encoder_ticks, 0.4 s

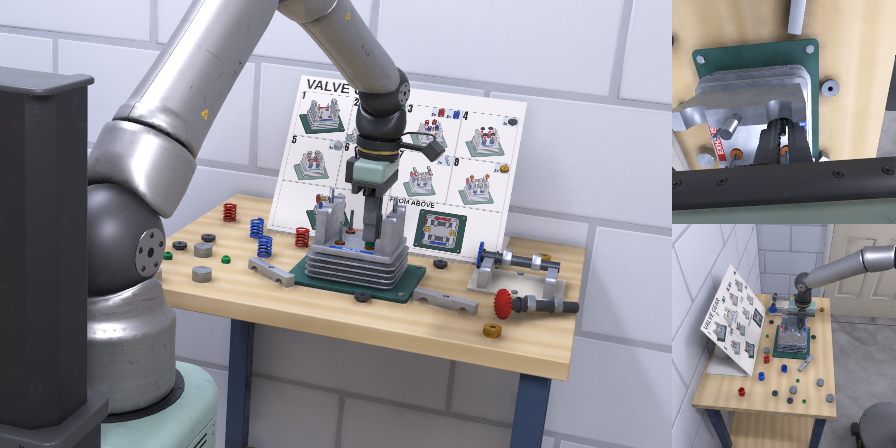R joints 10 40 -7 86 6 54 72, 610 -143 89, 1 0 -100, -100 0 -1, 7. Torso joints 519. Camera -807 -461 545, 92 24 -29, 28 -96 8
2156,2499,1969,3024,2113,2668,2864,7,519

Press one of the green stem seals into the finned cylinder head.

2157,2519,1970,3024,2115,2653,2863,9,517
